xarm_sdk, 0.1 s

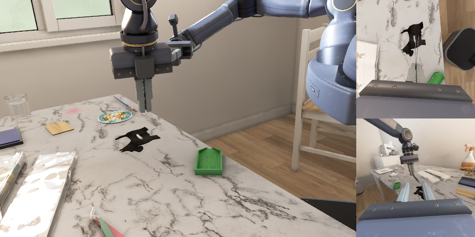R 579 127 164, 0 100 -5, 100 0 0, 32. L 551 385 109, 8 -14 -99, -87 -50 0, 2. Camera 329 942 300, 25 -90 -35, -97 -24 -6
right.set_servo_cartesian([579.2, 127.4, 164.3, 176.9, -87.3, 93.0])
right.set_gripper_position(250)
left.set_servo_cartesian([551.5, 384.6, 109.1, 179.9, -9.2, -60.2])
left.set_gripper_position(17)

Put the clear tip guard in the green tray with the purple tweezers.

right.set_servo_cartesian([579.4, 127.5, 164.3, 176.1, -87.3, 93.7])
left.set_servo_cartesian([547.6, 379.2, 101.2, 180.0, -3.5, -53.2])
left.set_gripper_position(39)
